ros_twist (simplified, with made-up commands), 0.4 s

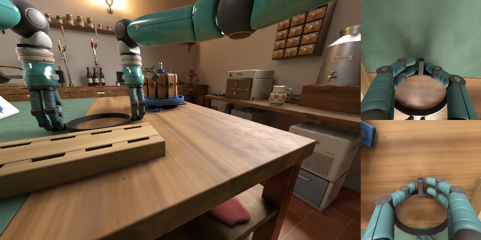R 639 -104 25, 0 0 -100, -100 -1 0, 21, tips 0 -19 145, 12 18 147, -12 20 146. L 636 107 25, 0 0 -100, 100 2 0, 20, tips 0 19 146, 12 -18 147, -12 -19 146. Base. Head -27 17. Camera 182 -42 136, 85 -43 -30, -45 -89 0

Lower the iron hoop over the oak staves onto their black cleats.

right_twist: {linear: {x: 0.000, y: 0.000, z: -0.016}, angular: {x: 0.00, y: 0.00, z: 0.00}}
right_gripper: {position: 0.007}
right_thumb: {thumb_x: 0.000, thumb_y: 0.015, thumb_z: 0.000}
right_index: {index_x: 0.000, index_y: -0.014, index_z: 0.000}
right_middle: {middle_x: 0.000, middle_y: -0.014, middle_z: 0.000}
left_twist: {linear: {x: 0.002, y: 0.001, z: -0.014}, angular: {x: 0.00, y: 0.00, z: 0.00}}
left_gripper: {position: 0.005}
left_thumb: {thumb_x: 0.000, thumb_y: -0.015, thumb_z: 0.000}
left_index: {index_x: 0.000, index_y: 0.017, index_z: 0.000}
left_middle: {middle_x: 0.000, middle_y: 0.014, middle_z: 0.000}
cmd_vel: {linear: {x: 0.000, y: 0.000}, angular: {z: 0.000}}
head: {pan: 0.00, tilt: 0.00}
